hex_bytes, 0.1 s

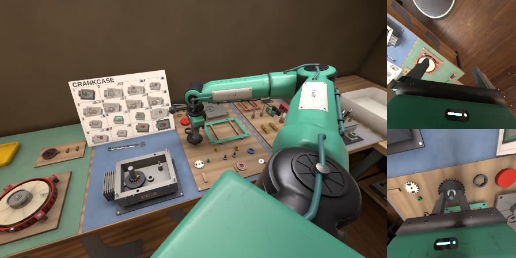R 7 534 551, 0 100 0, -30 0 95, 32. L -517 170 -49, 0 100 0, -66 0 -75, 110. Base. Head -49 42. Camera 599, 0 68 74, 100 0 0

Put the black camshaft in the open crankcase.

807805810800800800B53800800800800800800000800800800800800
